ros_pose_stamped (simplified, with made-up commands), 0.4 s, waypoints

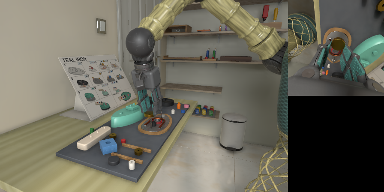R 733 -36 104, -19 -23 -95, 78 -63 0, 37. Camera 830 581 306, -11 -96 -25, -99 12 0
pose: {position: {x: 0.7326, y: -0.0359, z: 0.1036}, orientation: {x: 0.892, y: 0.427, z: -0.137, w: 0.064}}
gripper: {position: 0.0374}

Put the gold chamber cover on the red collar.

pose: {position: {x: 0.6942, y: -0.0951, z: 0.0793}, orientation: {x: 0.864, y: 0.480, z: -0.135, w: 0.074}}
gripper: {position: 0.0327}
